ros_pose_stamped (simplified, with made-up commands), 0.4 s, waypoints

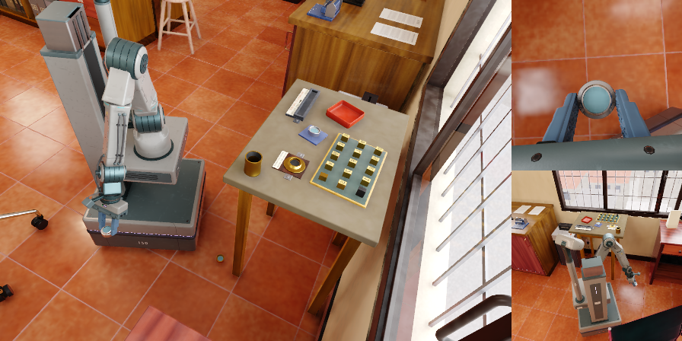R -8 -403 506, -15 -37 -92, -92 39 0, 39. Base. Camera 423 -1013 1516, 5 68 -73, 100 2 9
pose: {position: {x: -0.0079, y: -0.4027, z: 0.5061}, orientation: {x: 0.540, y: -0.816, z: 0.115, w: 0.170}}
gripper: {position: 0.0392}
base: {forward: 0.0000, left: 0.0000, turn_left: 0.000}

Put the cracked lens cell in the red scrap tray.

pose: {position: {x: -0.0080, y: -0.4030, z: 0.6058}, orientation: {x: 0.540, y: -0.816, z: 0.115, w: 0.170}}
gripper: {position: 0.0000}
base: {forward: 0.0001, left: 0.0000, turn_left: 0.000}
